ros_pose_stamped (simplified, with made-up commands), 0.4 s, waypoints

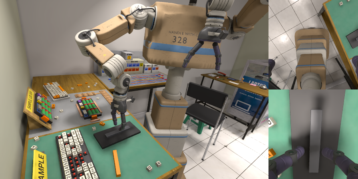R 262 -354 52, 0 0 -100, 86 51 0, 29, tips 0 -23 146, 0 22 147. L 283 -26 380, 0 0 -100, 0 -100 0, 126, tips 0 75 146, 0 -74 147. Base. Camera 827 -379 482, -91 14 -38, 10 99 11
right_pose: {position: {x: 0.2619, y: -0.3540, z: 0.0524}, orientation: {x: -0.495, y: -0.869, z: -0.001, w: 0.002}}
right_gripper: {position: 0.0287}
right_thumb: {thumb_x: 0.0000, thumb_y: -0.0231, thumb_z: 0.1463}
right_index: {index_x: 0.0000, index_y: 0.0222, index_z: 0.1467}
left_pose: {position: {x: 0.2830, y: -0.0265, z: 0.3800}, orientation: {x: -1.000, y: 0.000, z: 0.001, w: 0.001}}
left_gripper: {position: 0.1261}
left_thumb: {thumb_x: 0.0000, thumb_y: 0.0746, thumb_z: 0.1460}
left_index: {index_x: 0.0000, index_y: -0.0740, index_z: 0.1466}
base: {forward: 0.0000, left: 0.0000, turn_left: 0.000}

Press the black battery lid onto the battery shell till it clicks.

right_pose: {position: {x: 0.2640, y: -0.3510, z: 0.0293}, orientation: {x: -0.494, y: -0.869, z: 0.001, w: -0.003}}
right_gripper: {position: 0.0284}
right_thumb: {thumb_x: 0.0000, thumb_y: -0.0229, thumb_z: 0.1463}
right_index: {index_x: 0.0000, index_y: 0.0219, index_z: 0.1467}
left_pose: {position: {x: 0.2829, y: -0.0266, z: 0.3801}, orientation: {x: -1.000, y: 0.000, z: 0.001, w: 0.001}}
base: {forward: 0.0000, left: -0.0001, turn_left: 0.000}
